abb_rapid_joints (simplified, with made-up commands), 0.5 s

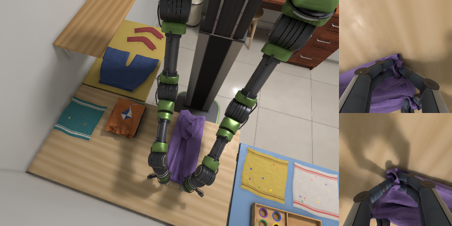R joints -9 28 56 21 -52 154, 660 -80 19, -10 7 -99, -87 -49 5, 9, tips 0 -14 146, 12 12 146, -12 12 147. L joints -13 29 54 20 -50 158, 660 44 19, -9 -7 -99, 87 -49 -4, 12, tips 0 16 145, 12 -13 146, -12 -12 147. Torso joints 628. Base. Camera 727 -52 1081, -39 -11 -91, -30 95 1
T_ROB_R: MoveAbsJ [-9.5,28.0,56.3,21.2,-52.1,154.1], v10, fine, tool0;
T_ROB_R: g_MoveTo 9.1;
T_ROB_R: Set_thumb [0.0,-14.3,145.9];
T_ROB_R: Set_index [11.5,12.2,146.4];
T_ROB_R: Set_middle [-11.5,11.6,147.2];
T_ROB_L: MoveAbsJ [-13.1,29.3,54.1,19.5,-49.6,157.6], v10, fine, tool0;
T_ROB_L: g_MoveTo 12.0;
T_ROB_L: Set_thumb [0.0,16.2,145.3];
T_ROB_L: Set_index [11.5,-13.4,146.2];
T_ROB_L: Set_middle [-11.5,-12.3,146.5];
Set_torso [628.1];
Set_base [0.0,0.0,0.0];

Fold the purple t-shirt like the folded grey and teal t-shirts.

T_ROB_R: MoveAbsJ [-9.3,27.4,56.7,21.4,-52.1,153.9], v10, fine, tool0;
T_ROB_R: g_MoveTo 0.0;
T_ROB_R: Set_thumb [0.0,-10.4,145.2];
T_ROB_R: Set_index [11.5,8.7,146.7];
T_ROB_R: Set_middle [-11.5,3.2,146.1];
T_ROB_L: MoveAbsJ [-12.9,28.6,54.5,19.6,-49.8,157.5], v20, fine, tool0;
T_ROB_L: g_MoveTo 0.0;
T_ROB_L: Set_thumb [0.0,8.7,145.3];
T_ROB_L: Set_index [11.5,-6.5,146.1];
T_ROB_L: Set_middle [-11.5,-3.0,145.9];
Set_base [0.1,0.0,0.0];
